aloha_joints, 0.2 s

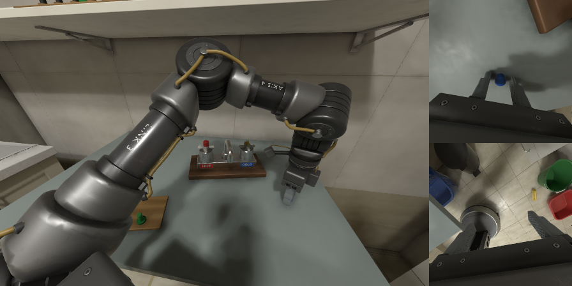R joints -14 141 31 118 -68 46 148, 399 -377 118, 0 0 -100, 0 -100 0, 110. L joints 126 -2 -113 89 -66 36 -100, 502 3 14, -1 0 -100, 98 -19 -1, 40. Torso joints 466. Base. Head 31 29. Camera 128 46 367, 75 45 -49, 51 -86 0
[2.195, -0.030, -1.966, 1.559, -1.157, 0.634, -1.740, 0.36, -0.241, 2.458, 0.538, 2.067, -1.188, 0.796, 2.591, 1.00, 0.466, 0.000, 0.000, 0.000, 0.537, 0.514]

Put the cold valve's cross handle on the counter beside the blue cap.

[2.204, -0.023, -1.968, 1.558, -1.160, 0.644, -1.750, 0.36, -0.240, 2.458, 0.538, 2.067, -1.188, 0.796, 2.591, 1.00, 0.466, 0.000, 0.000, 0.000, 0.535, 0.515]
